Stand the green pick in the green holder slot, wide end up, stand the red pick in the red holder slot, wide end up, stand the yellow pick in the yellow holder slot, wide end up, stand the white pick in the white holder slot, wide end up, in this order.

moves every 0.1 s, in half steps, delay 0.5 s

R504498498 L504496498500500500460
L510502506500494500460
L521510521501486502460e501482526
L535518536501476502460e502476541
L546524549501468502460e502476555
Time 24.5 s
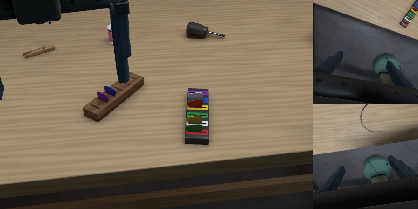C539 R592564367500600500598500519110e717526373 L473555326500600500598500519110e444537210

L551528555503464501465e503478563
L554530556503464501500
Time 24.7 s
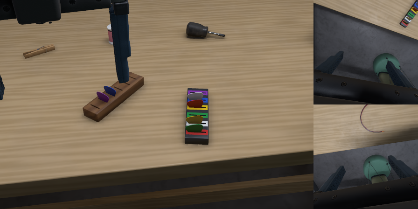C539 R592564367500600500598500519110e717526373 L474555327500600500598500520098e444537210

R501496497 L554530556503462501500
L554530556503462501500
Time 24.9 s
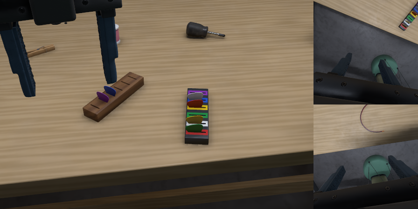C539 R592564367500600500598500519110e717526373 L476557330499600500597501526059e444536212

L554530556503462501500
L551530555503462501500e516474575
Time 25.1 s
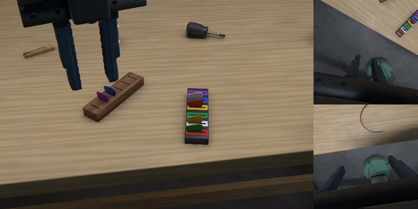C539 R592564367500600500598500519110e717526373 L481560336499600500592501538019e444533217

L551532555503462501500e515484577
L547536551503464501500
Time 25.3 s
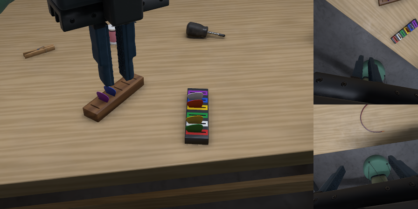C539 R592564367500600500598500519110e717526373 L488565344498600501584501554013e445528226

L542540546503462501500
L540546541503462501500
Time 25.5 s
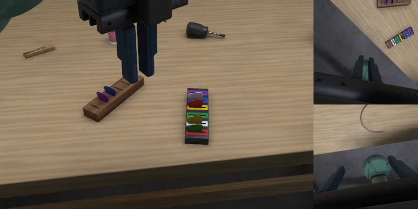C539 R592564367500600500598500519110e717526373 L494568350498600501576501565013e447524233

L535556536503462501500
L530564530504464503500e518494556
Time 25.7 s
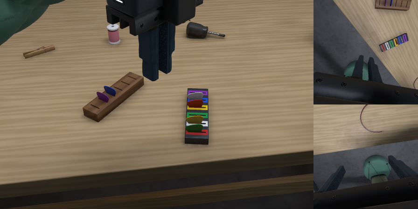C539 R592564367500600500598500519110e717526373 L499572356497600501565501576013e448522241

L522570523504464503500e509522551
L516574515503464501500e501544544
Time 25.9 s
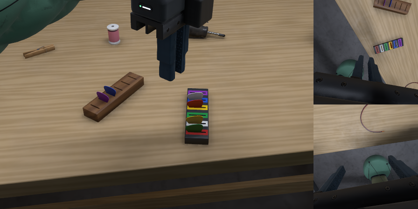C539 R592564367500600500598500519110e717526373 L503577362496600501554501584013e450521247

L510572506502468499500e501536535
L505558502503476501500e504520527
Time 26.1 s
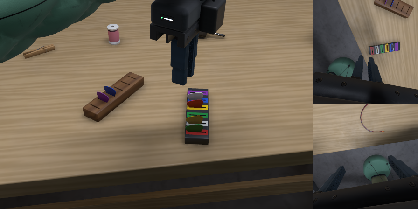C539 R592564367500600500598500519110e717526373 L507583366496600501541501591013e452520253

L504534500501486502500
L504512498
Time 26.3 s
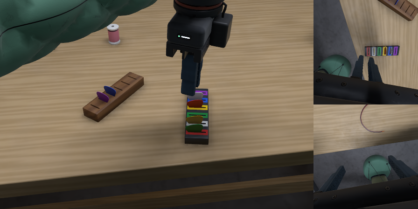C539 R592564367500600500598500519110e717526373 L509589368494600501532501595013e453519255

hold
hold
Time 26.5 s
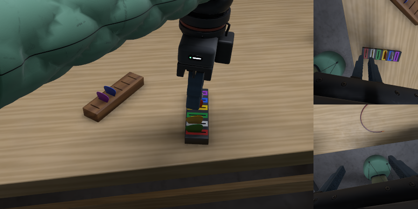C539 R592564367500600500598500519110e717526373 L510600370494600501516500599013e452525260

hold
hold
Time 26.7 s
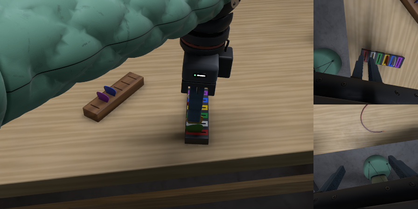C539 R592564367500600500598500519110e717526373 L510604370494600501511500599013e452526261

hold
L503492496
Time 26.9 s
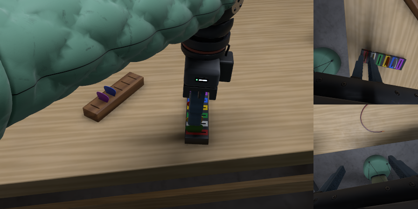C539 R592564367500600500598500519110e717526373 L511605370494600500510500600013e452526262

hold
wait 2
L502508499
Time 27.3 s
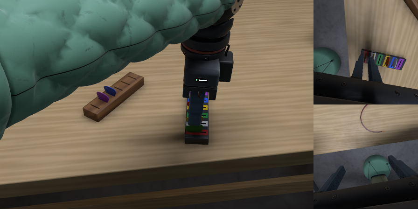C539 R592564367500600500598500519110e717526373 L511605370494600500510500599013e452526262

L502518499
L502520499500498500500
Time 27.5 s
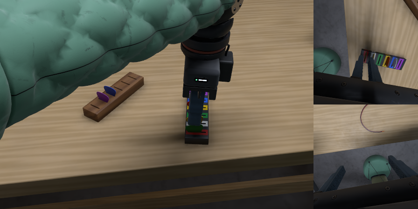C539 R592564367500600500598500519110e717526373 L511604370494600500510500599013e452526261

L502516499
L501510497
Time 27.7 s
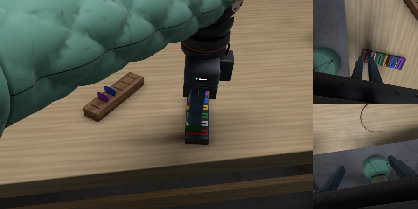C539 R592564367500600500598500519110e717526373 L511604370494600501510500599013e452526261

L501506497
L502500499
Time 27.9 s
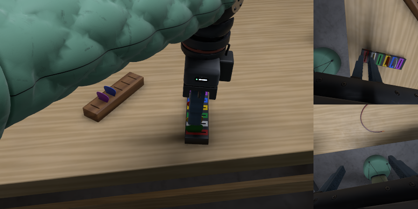C539 R592564367500600500598500519110e717526373 L511606370494600500510500599013e452527262

hold
L502496499500500500487
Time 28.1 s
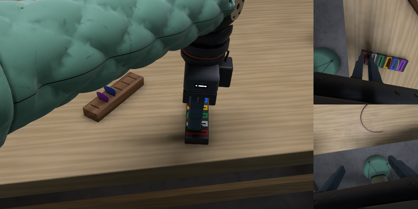C539 R592564367500600500598500519110e717526373 L511608370494600500510500600013e452527262

hold
hold
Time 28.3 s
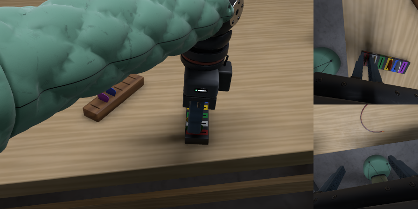C539 R592564367500600500598500519110e717526373 L511610370494600500509500600013e452528262

hold
hold
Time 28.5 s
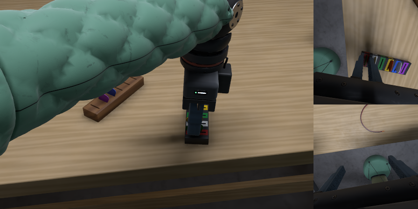C539 R592564367500600500598500519110e717526373 L511610370494600500509500600013e452528262

hold
L504482498
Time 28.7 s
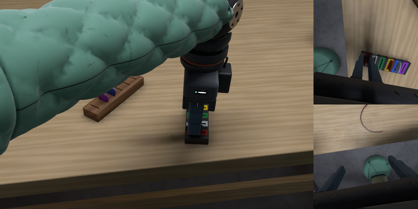C539 R592564367500600500598500519110e717526373 L511610370494600500509500600013e452528262

L504468498
L503458501e505486506
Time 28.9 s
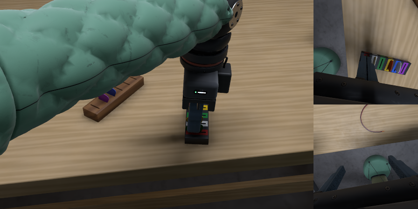C539 R592564367500600500598500519110e717526373 L511610370494600500509500600000e452528262

L503458505501500502500e508484512
L506464522502502504500e517480532
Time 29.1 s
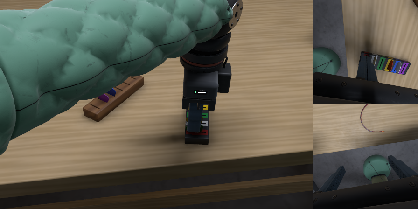C539 R592564367500600500598500519110e717526373 L511610370494600500509500600000e452528262

L507480534501502506500
L507494543500500509500
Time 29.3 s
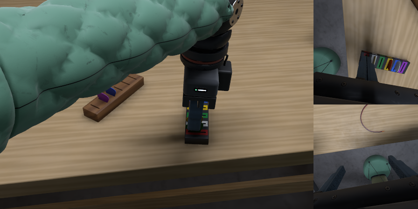C539 R592564367500600500598500519110e717526373 L511608370494600500509500600000e452528262

L507506539501500506500
L506516526500500504500
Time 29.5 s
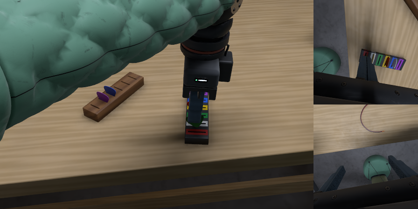C539 R592564367500600500598500519110e717526373 L511604370494600501509500600000e452527262

L503522510
L503518501
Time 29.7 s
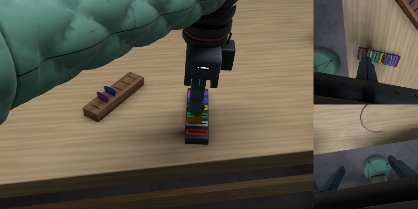C539 R592564367500600500598500519110e717526373 L511600375491600501510500599000e455523265

L502512499503500501500
L502506499
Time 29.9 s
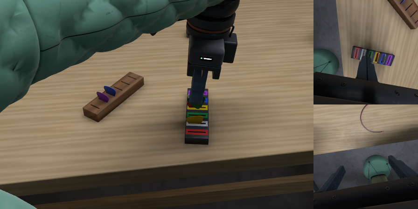C539 R592564367500600500598500519110e717526373 L512601378489599501510500600000e456522268

L502502499
L502500499
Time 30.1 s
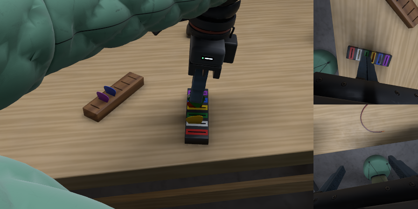C539 R592564367500600500598500519110e717526373 L512603381488599501510501600000e457522271

hold
hold
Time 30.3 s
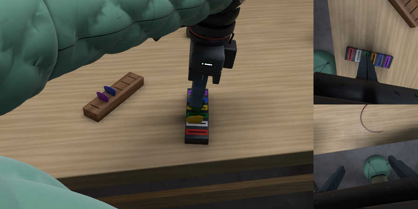C539 R592564367500600500598500519110e717526373 L512606381488599501510500600000e457524272

hold
hold
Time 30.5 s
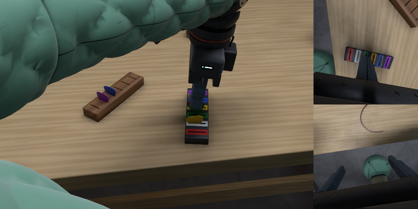C539 R592564367500600500598500519110e717526373 L512607381488599502510500600000e457524272

L501498497
L499502498
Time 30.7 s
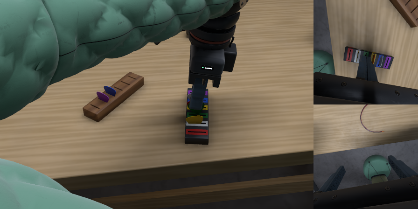C539 R592564367500600500598500519110e717526373 L512607381488599502510500600000e457524273

L501504497
L502506499
L502508499
L502506499e508500516
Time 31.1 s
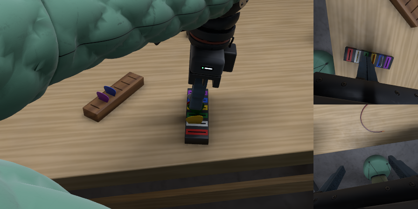C539 R592564367500600500598500519110e717526373 L512607381488599502510500600000e457524272

L502502499
L504498498
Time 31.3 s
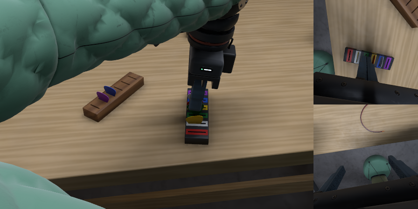C539 R592564367500600500598500519110e717526373 L512608381488599502510500600000e457524272

hold
hold
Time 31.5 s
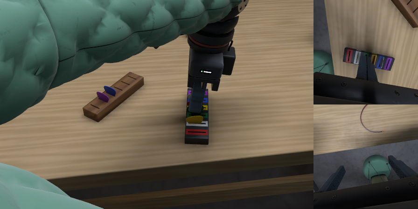C539 R592564367500600500598500519110e717526373 L512609381488599502510500600000e457525273

hold
L502496499500500500513
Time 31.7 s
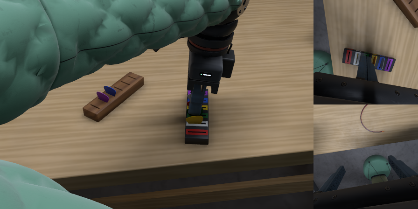C539 R592564367500600500598500519110e717526373 L512610381488599502510500600000e458524273

hold
hold
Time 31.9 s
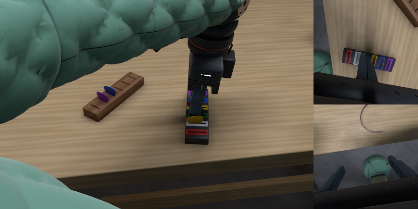C539 R592564367500600500598500519110e717526373 L512610381488599502510500600000e458524273

hold
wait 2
L501478497
